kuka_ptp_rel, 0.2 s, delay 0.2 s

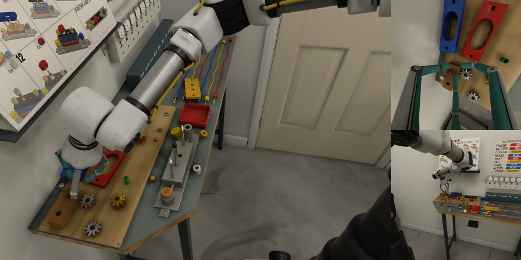R joints 73 19 -102 83 51 -65 -87, 713 -20 61, 40 -1 -92, -88 27 -39, 33, tips 0 -22 199, 20 11 199, -20 11 200. Torso joints 504. Base. Camera 314 303 663, 17 -67 -72, -98 -21 -3

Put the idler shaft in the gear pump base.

PTP_REL {A1 -0.04, A2 -2.10, A3 0.12, A4 -2.97, A5 0.76, A6 0.42, A7 -0.90}
